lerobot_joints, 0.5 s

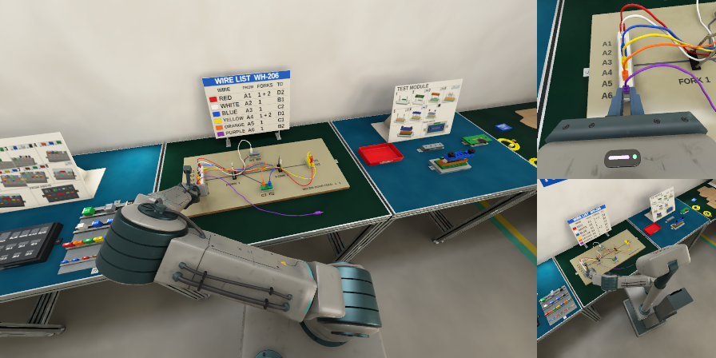R joints -87 59 -41 100 18 2 39, 486 474 912, 65 16 -74, 24 -97 0, 11. Torso joints 599. Base. Camera 0 153 1604, 62 2 -78, 3 -100 0
{"j1.pos": -86.9, "j2.pos": 59.5, "j3.pos": -41.5, "j4.pos": 100.4, "j5.pos": 18.4, "j6.pos": 1.9, "j7.pos": 38.8, "grip.pos": 10, "t1.pos": 599.1, "forward.pos": 0.0, "left.pos": 0.0, "turn_left.pos": 0.0}

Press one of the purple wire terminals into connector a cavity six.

{"j1.pos": -86.8, "j2.pos": 59.2, "j3.pos": -41.4, "j4.pos": 100.5, "j5.pos": 18.3, "j6.pos": 2.0, "j7.pos": 38.7, "grip.pos": 23, "t1.pos": 599.6, "forward.pos": -0.1, "left.pos": 0.0, "turn_left.pos": 0.0}
